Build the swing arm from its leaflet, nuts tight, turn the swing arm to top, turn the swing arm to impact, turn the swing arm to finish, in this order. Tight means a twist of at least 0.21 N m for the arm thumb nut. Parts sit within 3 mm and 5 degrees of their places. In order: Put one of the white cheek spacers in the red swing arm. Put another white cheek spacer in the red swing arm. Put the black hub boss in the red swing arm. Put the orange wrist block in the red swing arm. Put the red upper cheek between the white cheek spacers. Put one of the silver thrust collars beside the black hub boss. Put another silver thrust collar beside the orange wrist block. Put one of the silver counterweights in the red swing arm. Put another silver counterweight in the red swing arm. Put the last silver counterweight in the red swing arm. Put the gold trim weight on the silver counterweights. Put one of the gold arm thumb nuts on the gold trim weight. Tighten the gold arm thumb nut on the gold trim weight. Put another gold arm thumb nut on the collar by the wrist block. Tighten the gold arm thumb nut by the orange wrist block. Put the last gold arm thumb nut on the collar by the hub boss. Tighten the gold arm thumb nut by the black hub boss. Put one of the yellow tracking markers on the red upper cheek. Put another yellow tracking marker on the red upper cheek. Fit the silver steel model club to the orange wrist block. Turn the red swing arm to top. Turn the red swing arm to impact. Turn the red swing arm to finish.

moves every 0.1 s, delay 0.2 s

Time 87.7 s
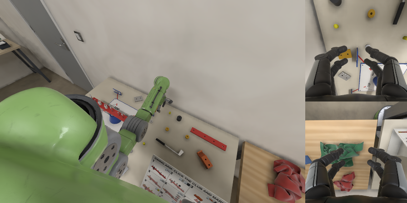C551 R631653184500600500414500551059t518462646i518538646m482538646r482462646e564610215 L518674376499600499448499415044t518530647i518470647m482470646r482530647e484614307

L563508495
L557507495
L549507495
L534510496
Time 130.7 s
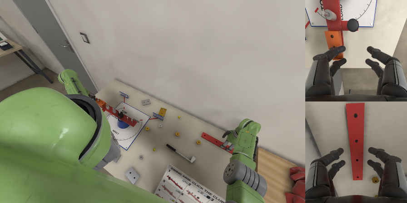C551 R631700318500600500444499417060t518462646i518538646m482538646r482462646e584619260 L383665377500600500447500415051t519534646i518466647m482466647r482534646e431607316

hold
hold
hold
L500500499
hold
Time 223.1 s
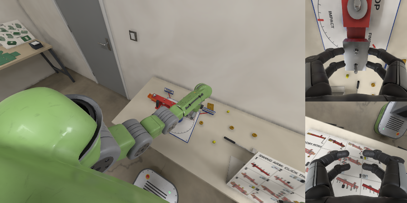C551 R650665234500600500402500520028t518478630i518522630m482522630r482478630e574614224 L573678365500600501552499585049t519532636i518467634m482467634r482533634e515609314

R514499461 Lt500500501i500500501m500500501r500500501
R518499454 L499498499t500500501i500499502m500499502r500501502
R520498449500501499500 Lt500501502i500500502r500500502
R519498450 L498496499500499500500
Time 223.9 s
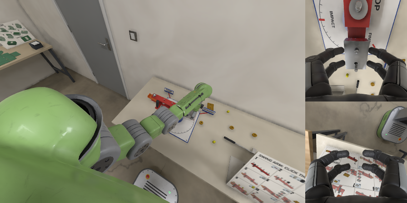C551 R662665206499600501402499521028t518478630i518522630m482522630r482478630e586611216 L573676365500600501550499586054t519535639i518465637m482465637r482535637e514609314

R503498488 L472486513499468500500m500499499r500501499
R500499496 L471490514499467500500t499501499m500498500r500502500
L472493514500467500500t499501499i500499500r500502500
L473494514500467500500
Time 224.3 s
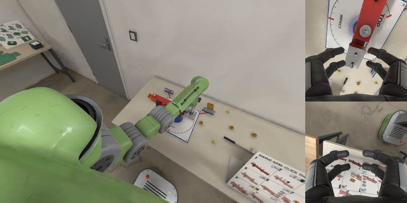C551 R666665196500600501402500521028t518478630i518522630m482522630r482478630e590609212 L564667370500600501513499599055t519535638i518465636m482465636r482535636e508608315

L472494513500467500500
L472494513499467500500
L472495513499467500500
Re501499500 L472496513500467500500e489500506
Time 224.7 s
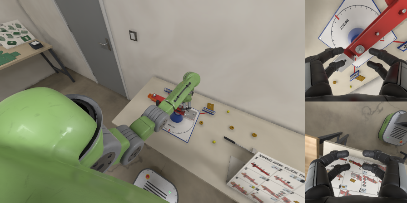C551 R666665196500600500402500521028t518478630i518522630m482522630r482478630e590609212 L553664376500600501466499594056t518536637i518464636m482464637r482536637e502608316

L472497513500467500500e489500504
L472497513500468500500e489499506
L474497513500470500500e490498507
L477498511500474500500
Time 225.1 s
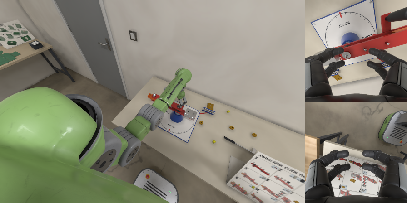C551 R666665196500600500402500521028t518478630i518522630m482522630r482478630e590609212 L543663381500600500431500573056t518536637i518464636m482464637r482536637e498608318

L482498508500480500500
L487498505500485500500
L492499503500491500500
hold
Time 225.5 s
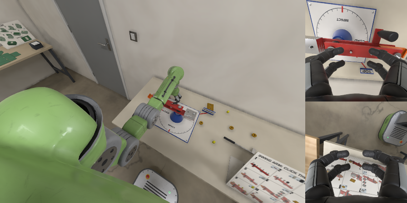C551 R666666196500600500402500521028t518478630i518522630m482522630r482478630e591609212 L534663386500600500408500540056t518536637i518464636m482464637r482536637e494608319

hold
hold
L499499499
hold
hold
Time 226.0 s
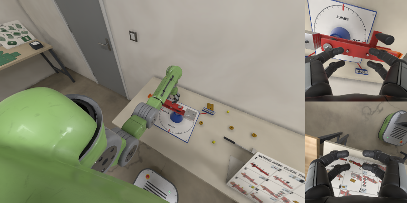C551 R666666196500600500402500521028t518478630i518522630m482522630r482478630e590609212 L533663386500600500406500535056t518536637i518464636m482464637r482536637e494608320

R498499500
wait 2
R499498500
hold
B501498500
B505494500
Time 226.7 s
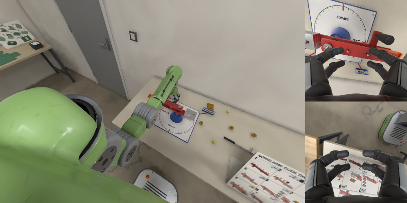C551 R666665196500600500402500521028t518478630i518522630m482522630r482478630e590609212 L533663386500600500406500535056t518536637i518464636m482464637r482536637e494608320

B512486500
B519478500
B524471501
B529465501
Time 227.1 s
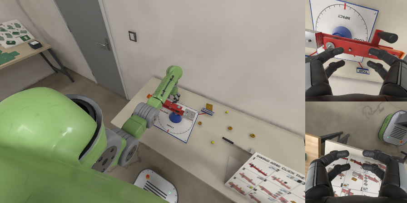C551 R667665197501600500402501521028t518478630i518522630m482522630r482478630e592609213 L534662387501600500406501535056t518536637i518464636m482464637r482536637e495608320

B535459501
B539454500
B542450500
B544447501
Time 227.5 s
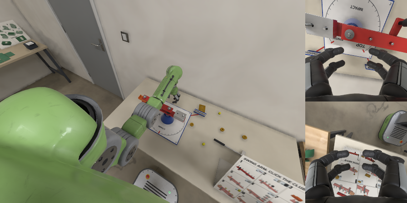C551 R666665197500600500402500521028t518478630i518522630m482522630r482478630e588609212 L533663386500600500406500535056t518536637i518464636m482464637r482536637e491608319

B546445501
B547444501
B547444501
B546446501
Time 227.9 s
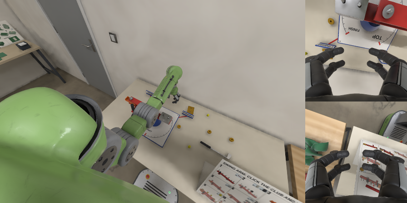C551 R666665196500600500402500521028t518478630i518522630m482522630r482478630e591609212 L533663386500600500406500535056t518536637i518464636m482464637r482536637e494608320

B544448501
B541451500
B537455501
B533460501
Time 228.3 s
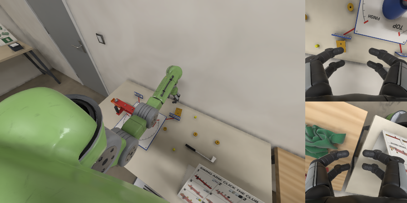C551 R665666196500600500402500521028t518478630i518522630m482522630r482478630e589609212 L532663386500600500406500535056t518536637i518464636m482464637r482536637e493608319

L497499499500500500500 B528466501
B523473500
B517481500
B510488500
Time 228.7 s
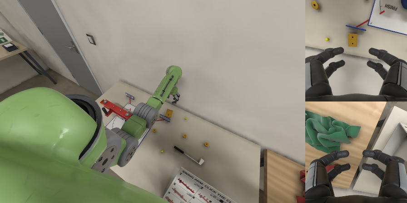C551 R665666196500600500402500521028t518478630i518522630m482522630r482478630e588609212 L532663386500600500406500535056t518536637i518464636m482464637r482536637e492608319

hold
hold
hold
hold
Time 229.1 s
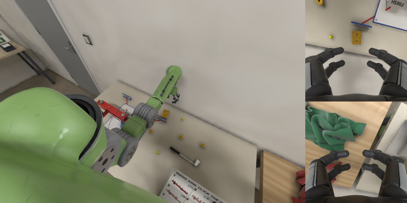C551 R665665196500600500402500521028t518478630i518522630m482522630r482478630e589609212 L532663386500600500406500535056t518536637i518464636m482464637r482536637e492608319

hold
hold
hold
hold
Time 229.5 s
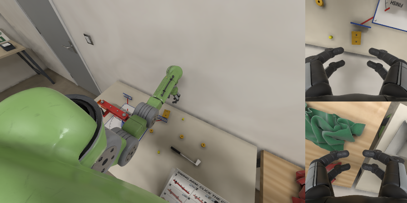C551 R666665196500600500402500521028t518478630i518522630m482522630r482478630e591609213 L533663386500600500406500535056t518536637i518464636m482464637r482536637e494608320

hold
L497501499
L499511499
L501524499
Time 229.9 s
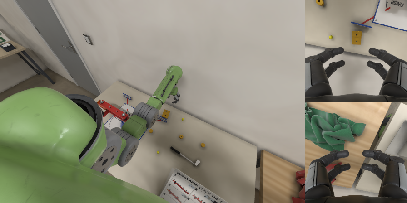C551 R665666196500600500402500521028t518478630i518522630m482522630r482478630e590609212 L533663386500600500406500535056t518536637i518464636m482464637r482536637e494608320

L502537498500501500500
L502545498
L501550498
L501550498
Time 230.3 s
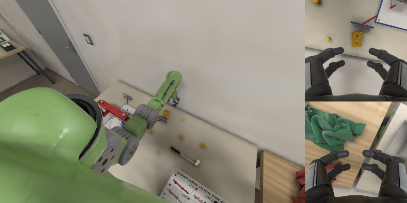C551 R666666196500600500402500521028t518478630i518522630m482522630r482478630e590609212 L533674386499600500407500536056t518536637i518464636m482464637r482536637e494611320

L500545498501501499500
L500539499
L500530499
L500521499
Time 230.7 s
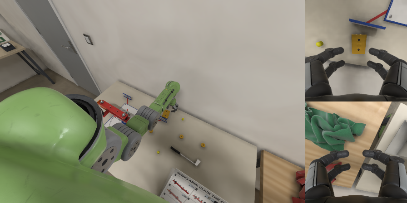C551 R666665196500600500402500521028t518478630i518522630m482522630r482478630e590609212 L534694385499600499407500537056t518536637i518464636m482464637r482536637e495615320

L500511499
hold
hold
hold
